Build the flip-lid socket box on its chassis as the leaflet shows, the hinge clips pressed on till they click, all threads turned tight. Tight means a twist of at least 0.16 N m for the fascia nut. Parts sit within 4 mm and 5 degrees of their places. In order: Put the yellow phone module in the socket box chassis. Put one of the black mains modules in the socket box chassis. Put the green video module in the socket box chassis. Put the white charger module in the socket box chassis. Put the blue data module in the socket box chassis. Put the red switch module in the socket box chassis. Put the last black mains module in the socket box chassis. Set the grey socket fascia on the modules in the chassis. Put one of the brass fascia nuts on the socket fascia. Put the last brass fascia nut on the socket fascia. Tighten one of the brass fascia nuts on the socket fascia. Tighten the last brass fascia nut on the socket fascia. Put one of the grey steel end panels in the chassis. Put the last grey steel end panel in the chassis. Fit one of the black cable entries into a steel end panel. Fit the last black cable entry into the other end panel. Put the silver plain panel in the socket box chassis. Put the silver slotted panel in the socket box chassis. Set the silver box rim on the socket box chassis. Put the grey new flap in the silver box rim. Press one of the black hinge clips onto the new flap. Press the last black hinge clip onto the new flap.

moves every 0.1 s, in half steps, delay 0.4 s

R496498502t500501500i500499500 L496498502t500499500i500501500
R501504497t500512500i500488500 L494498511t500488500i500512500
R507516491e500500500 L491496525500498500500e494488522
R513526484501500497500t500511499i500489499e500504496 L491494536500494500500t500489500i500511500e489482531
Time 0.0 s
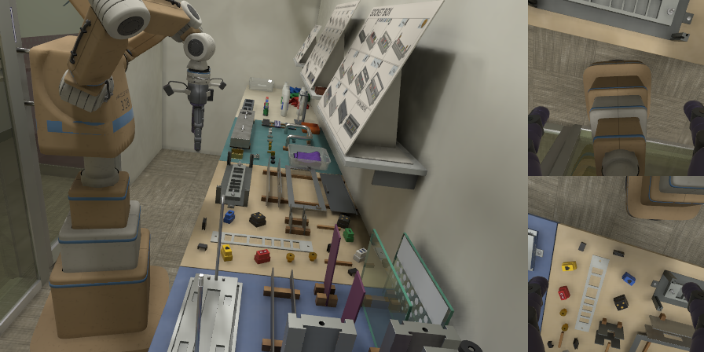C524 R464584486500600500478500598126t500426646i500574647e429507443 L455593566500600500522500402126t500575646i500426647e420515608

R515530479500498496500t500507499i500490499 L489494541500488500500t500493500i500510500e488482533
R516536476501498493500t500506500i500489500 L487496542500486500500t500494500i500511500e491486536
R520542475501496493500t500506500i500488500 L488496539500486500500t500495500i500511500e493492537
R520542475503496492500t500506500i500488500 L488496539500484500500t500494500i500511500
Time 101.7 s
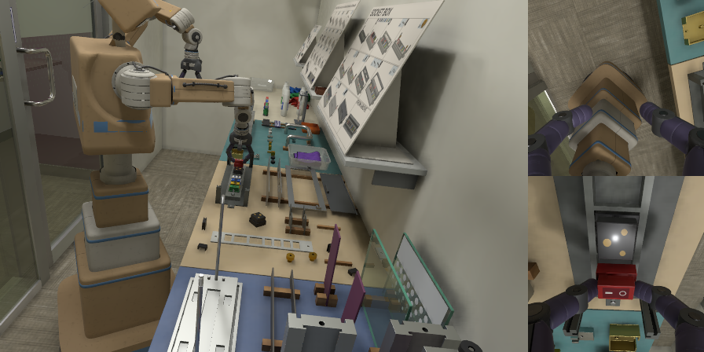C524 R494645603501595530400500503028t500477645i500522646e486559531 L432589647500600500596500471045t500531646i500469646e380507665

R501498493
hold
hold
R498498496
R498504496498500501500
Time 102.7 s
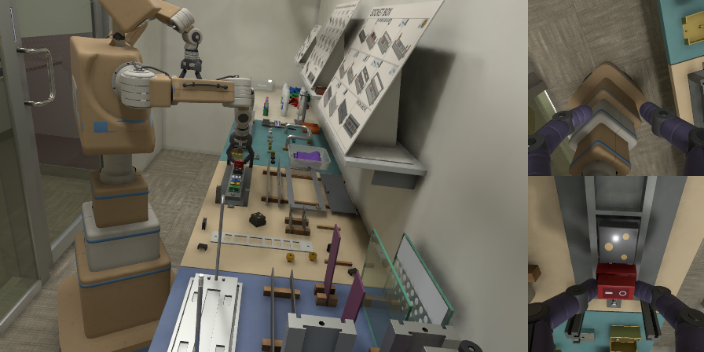C524 R494646602501595530400500503028t500477645i500522646e487560530 L432589647500600500596500471045t500531646i500469646e380507665

hold
R498502496
hold
hold
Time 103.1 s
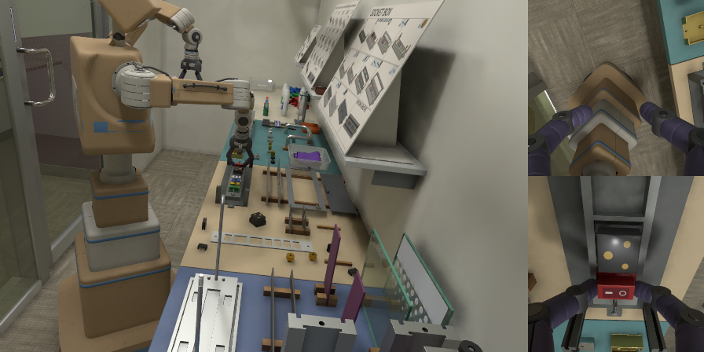C524 R494649602501596529400499504028t500477645i500522646e486562531 L432589647500600500596499471045t500531646i500469646e380507665

Rt500508498i500489497
Rt500499500i500499500
Rt500498500i500502500
Rt500496500i500504500
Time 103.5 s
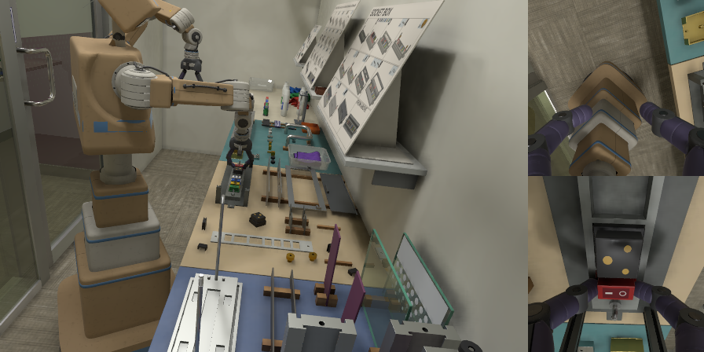C524 R494651602501596529400499504028t500477645i500522645e486563531 L432589647501600500596499471045t500531646i500469646e380507665

Rt500496500i500504500
hold
Ri500503500
hold
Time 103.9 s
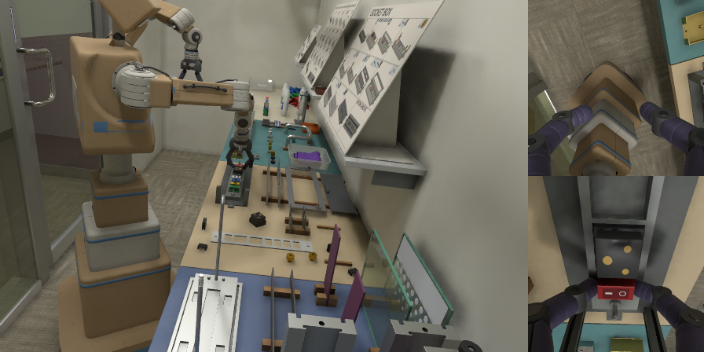C524 R494651602501596529400499504031t500475645i500523646e486563531 L432589647501600500596499471045t500531646i500469646e380507665

R497490497i500502500
R498476496
R500466496
R498464494t500499501i500501501
R498472494
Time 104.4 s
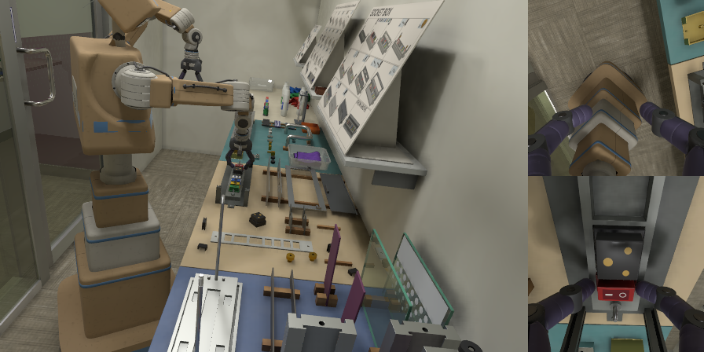C524 R494651602501596529400499504039t500472645i500527646e486563531 L432589647500600500596500471045t500531646i500469646e380507665

Rt500498501i500501501
R498494496t500499500i500501500
hold
hold
